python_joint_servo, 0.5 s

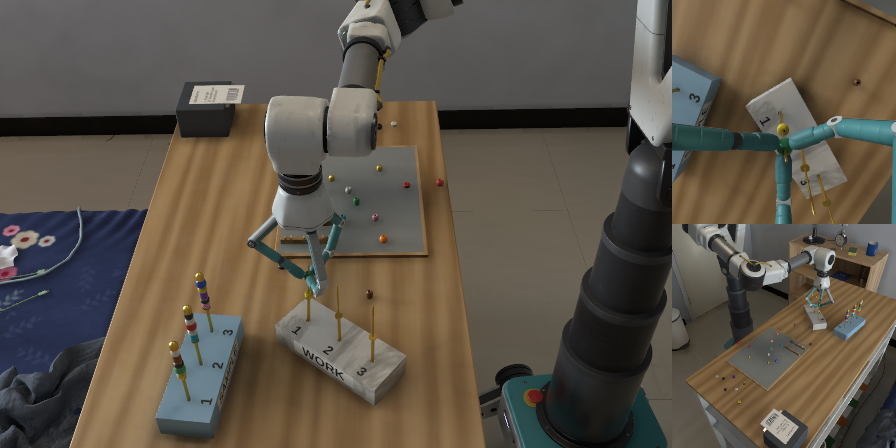R joints 69 15 -84 94 69 -91 -87, 550 58 916, 0 1 -100, -97 26 0, 10, tips 0 -11 167, 11 6 167, -10 5 167. Torso joints 460. Base. Camera 552 836 1729, -4 -75 -66, -100 9 -4
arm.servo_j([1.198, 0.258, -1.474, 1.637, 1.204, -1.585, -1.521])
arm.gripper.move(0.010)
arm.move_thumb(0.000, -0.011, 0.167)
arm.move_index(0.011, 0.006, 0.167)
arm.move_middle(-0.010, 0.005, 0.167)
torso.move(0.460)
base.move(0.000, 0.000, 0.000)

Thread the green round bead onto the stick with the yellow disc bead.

arm.servo_j([1.181, 0.254, -1.487, 1.618, 1.185, -1.563, -1.530])
arm.gripper.move(0.000)
arm.move_thumb(0.000, -0.009, 0.166)
arm.move_index(0.008, 0.005, 0.166)
arm.move_middle(-0.007, 0.004, 0.165)
